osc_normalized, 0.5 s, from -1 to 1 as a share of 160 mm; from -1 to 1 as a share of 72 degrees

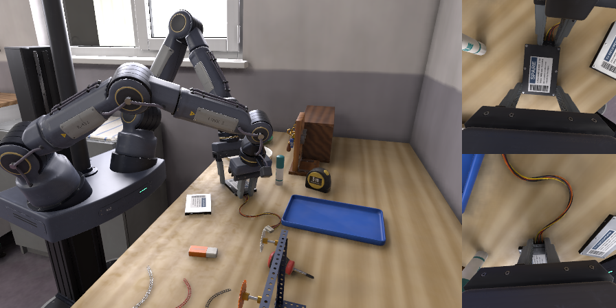R 515 137 15, -21 15 -96, -59 -81 0, 23. L 438 206 16, 21 -15 -97, -59 -81 0, 69. Camera 877 -599 451, -45 82 -36, 87 49 0

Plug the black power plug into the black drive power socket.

[0.056, -0.041, 0.002, -0.010, -0.015, 0.002, 1.00, -0.025, 0.021, 0.007, 0.010, 0.012, 0.003, -0.08]
